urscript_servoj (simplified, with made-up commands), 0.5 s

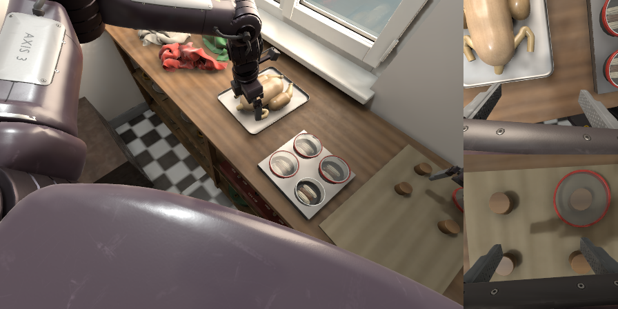R joints 98 76 -119 84 -57 -6 130, 498 -534 96, 24 -14 -96, -52 -85 -1, 110. L joints 102 30 -114 87 -63 9 102, 562 117 161, 12 -12 -99, -73 -68 0, 110. Torso joints 749. Base. Camera 116 19 660, 44 16 -88, 34 -94 0
right: servoj([1.7092, 1.3280, -2.0732, 1.4676, -0.9874, -0.1053, 2.2614])
right: rq_move(0)
left: servoj([1.7865, 0.5154, -1.9870, 1.5237, -1.0975, 0.1629, 1.7826])
left: rq_move(0)
set_torso([0.749])
set_base([0.000, 0.000, 0.0000])

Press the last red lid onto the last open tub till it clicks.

right: servoj([1.5832, 1.1920, -2.0911, 1.0488, -0.8942, 0.0740, 2.2614])
left: servoj([1.7817, 0.5169, -1.9893, 1.5238, -1.0923, 0.1591, 1.7813])
set_torso([0.751])
set_base([0.000, 0.000, 0.0002])
